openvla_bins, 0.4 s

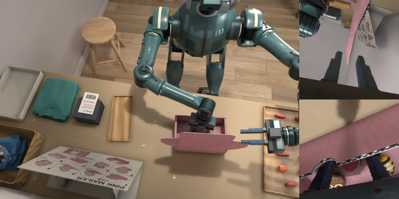R 238 156 1130, 2 60 80, 97 19 -16, 57. L 341 134 846, -94 6 34, -9 90 -43, 27. Base. Camera 1114, -7 -44 -90

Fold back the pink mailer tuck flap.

129 131 134 128 128 128 133 100 129 138 129 129 127 1 128 128 128
